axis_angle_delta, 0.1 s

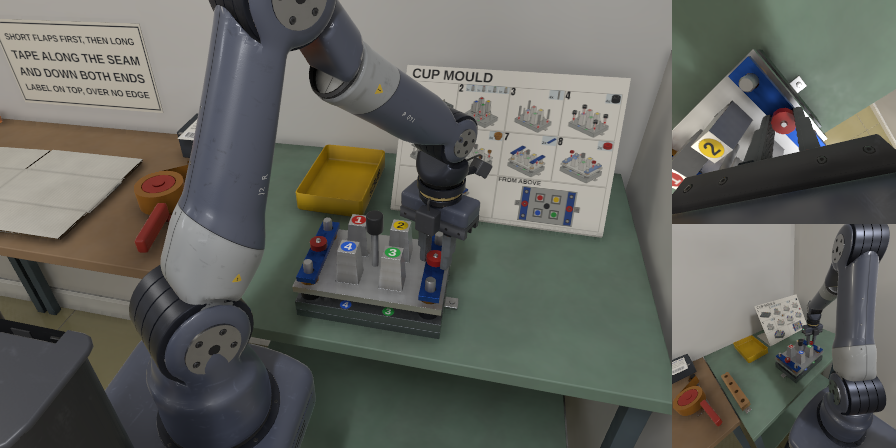R 373 -248 104, 0 0 -100, -39 -92 0, 27. Base. Camera -297 -297 681, 76 24 -61, 27 -96 -5

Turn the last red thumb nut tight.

position: 0.0 0.0 0.2; rotation: -0.54 -0.84 -0.01 0.5; gripper: 3.7
